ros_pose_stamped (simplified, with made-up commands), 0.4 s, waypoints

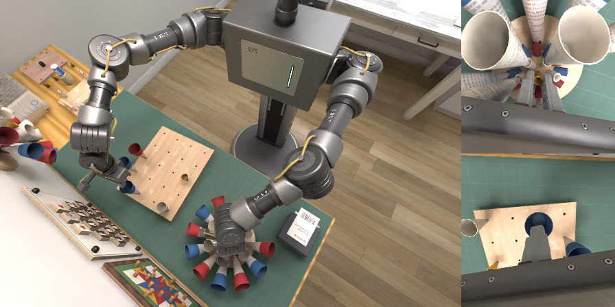R 701 -315 177, 19 -2 -98, 16 -99 5, 0. L 675 123 82, 0 -10 -99, -100 -2 0, 14. Base. Camera 665 190 925, -32 -25 -91, -49 87 -7
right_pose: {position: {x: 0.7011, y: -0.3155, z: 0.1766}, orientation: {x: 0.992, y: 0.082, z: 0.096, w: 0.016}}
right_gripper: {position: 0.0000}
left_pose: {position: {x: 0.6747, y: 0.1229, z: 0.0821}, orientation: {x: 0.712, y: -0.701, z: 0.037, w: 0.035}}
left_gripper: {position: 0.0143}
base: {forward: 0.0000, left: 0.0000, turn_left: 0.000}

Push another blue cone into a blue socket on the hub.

right_pose: {position: {x: 0.7013, y: -0.3167, z: 0.1726}, orientation: {x: 0.992, y: 0.082, z: 0.097, w: 0.018}}
right_gripper: {position: 0.0018}
left_pose: {position: {x: 0.6746, y: 0.1229, z: 0.0834}, orientation: {x: 0.713, y: -0.699, z: 0.037, w: 0.035}}
left_gripper: {position: 0.0094}
